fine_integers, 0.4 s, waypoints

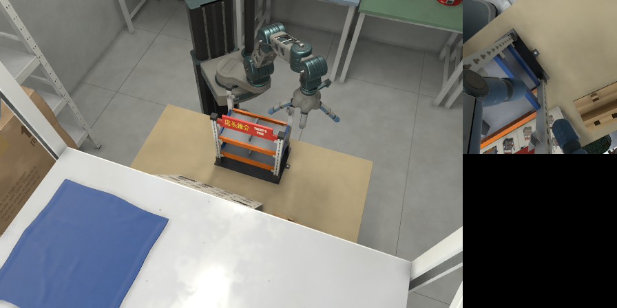R 587 93 379, 0 0 -100, 83 -56 1, 46, tips 0 -32 157, 126 0 136, 0 32 157, -124 0 137. Base. Camera 1277 -449 1481, -50 17 -85, 39 92 -4
58728,9346,37942,27670,14755,9,4576,0,-3241,15729,12639,0,13564,0,3235,15720,-12426,0,13718,0,0,0

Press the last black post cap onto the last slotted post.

61351,15820,25734,26736,16471,6,4577,0,-3238,15733,12631,0,13572,0,3266,15701,-12679,0,13456,18,0,-3
